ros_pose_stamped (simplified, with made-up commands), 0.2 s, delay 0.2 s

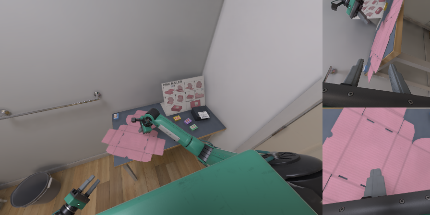R 572 -22 890, 21 42 -88, 97 3 24, 0. L 377 286 835, 67 -74 -7, -19 -8 -98, 51. Base. Camera 129 -25 1556, 66 -23 -72, -33 -94 0
right_pose: {position: {x: 0.5719, y: -0.0218, z: 0.8898}, orientation: {x: -0.657, y: -0.715, z: -0.231, w: 0.067}}
right_gripper: {position: 0.0000}
left_pose: {position: {x: 0.3766, y: 0.2855, z: 0.8350}, orientation: {x: -0.330, y: 0.654, z: -0.657, w: 0.181}}
left_gripper: {position: 0.0510}
base: {forward: 0.0000, left: 0.0000, turn_left: 0.000}

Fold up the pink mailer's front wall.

right_pose: {position: {x: 0.5890, y: 0.0165, z: 0.8331}, orientation: {x: -0.684, y: -0.685, z: -0.243, w: 0.067}}
right_gripper: {position: 0.0001}
left_pose: {position: {x: 0.3731, y: 0.2392, z: 0.7806}, orientation: {x: -0.193, y: 0.678, z: -0.685, w: 0.184}}
base: {forward: 0.0002, left: 0.0000, turn_left: 0.000}
